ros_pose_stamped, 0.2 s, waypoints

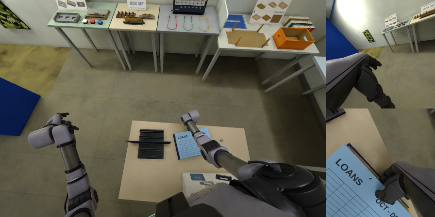R 269 -316 827, -80 -1 -60, 60 -1 -80, 7, tips 14 37 123, 22 60 125, 5 57 126, -12 43 56, -28 40 51. L 575 432 1166, 14 -6 -99, -92 -39 -11, 96, tips 15 12 123, 26 -105 124, 5 -106 125, -16 -106 122, -40 -102 103. Base. Camera 212 -21 1820, 34 -14 -93, -37 -93 0
right_pose: {position: {x: 0.2691, y: -0.3161, z: 0.8265}, orientation: {x: -0.636, y: -0.631, z: 0.319, w: 0.310}}
right_gripper: {position: 0.0074}
right_thumb: {thumb_x: 0.0142, thumb_y: 0.0365, thumb_z: 0.1232}
right_index: {index_x: 0.0216, index_y: 0.0603, index_z: 0.1254}
right_middle: {middle_x: 0.0050, middle_y: 0.0575, middle_z: 0.1256}
right_ring: {ring_x: -0.0117, ring_y: 0.0426, ring_z: 0.0560}
right_little: {little_x: -0.0277, little_y: 0.0399, little_z: 0.0508}
left_pose: {position: {x: 0.5754, y: 0.4318, z: 1.1656}, orientation: {x: -0.830, y: 0.553, z: -0.075, w: 0.014}}
left_gripper: {position: 0.0960}
left_thumb: {thumb_x: 0.0150, thumb_y: 0.0120, thumb_z: 0.1231}
left_index: {index_x: 0.0259, index_y: -0.1055, index_z: 0.1244}
left_middle: {middle_x: 0.0050, middle_y: -0.1062, middle_z: 0.1253}
left_ring: {ring_x: -0.0161, ring_y: -0.1063, ring_z: 0.1217}
left_little: {little_x: -0.0397, little_y: -0.1020, little_z: 0.1032}
base: {forward: 0.0000, left: 0.0000, turn_left: 0.000}

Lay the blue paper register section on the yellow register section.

right_pose: {position: {x: 0.2684, y: -0.3158, z: 0.8256}, orientation: {x: -0.636, y: -0.631, z: 0.319, w: 0.311}}
right_gripper: {position: 0.0320}
right_thumb: {thumb_x: 0.0152, thumb_y: 0.0205, thumb_z: 0.1242}
right_index: {index_x: 0.0226, index_y: 0.0703, index_z: 0.1254}
right_middle: {middle_x: 0.0050, middle_y: 0.0745, middle_z: 0.1246}
right_ring: {ring_x: -0.0117, ring_y: 0.0396, ring_z: 0.0620}
right_little: {little_x: -0.0267, little_y: 0.0379, little_z: 0.0558}
left_pose: {position: {x: 0.5753, y: 0.4320, z: 1.1657}, orientation: {x: -0.830, y: 0.553, z: -0.075, w: 0.014}}
left_thumb: {thumb_x: 0.0150, thumb_y: 0.0119, thumb_z: 0.1231}
left_index: {index_x: 0.0259, index_y: -0.1054, index_z: 0.1244}
base: {forward: -0.0001, left: -0.0002, turn_left: 0.000}
